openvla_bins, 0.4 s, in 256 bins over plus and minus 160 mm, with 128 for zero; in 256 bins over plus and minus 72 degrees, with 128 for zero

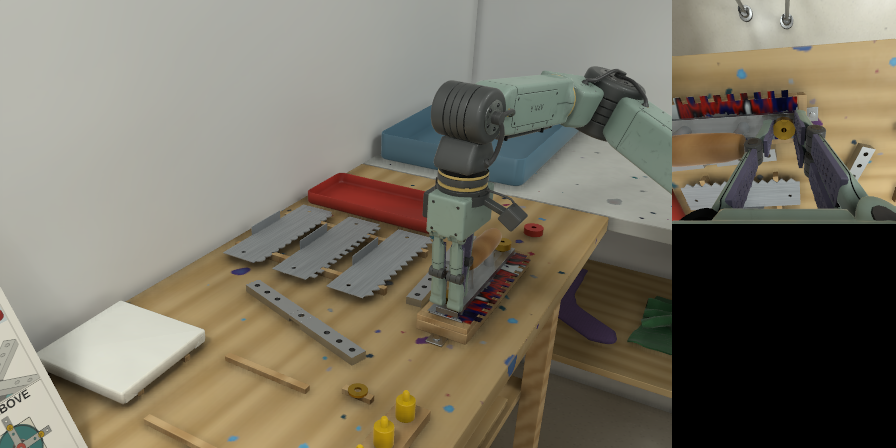R 159 88 957, 0 91 42, -60 34 -73, 25. Base. Camera 1366, 0 -90 -43

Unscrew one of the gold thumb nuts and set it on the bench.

128 128 128 128 51 92 0 128 128 128
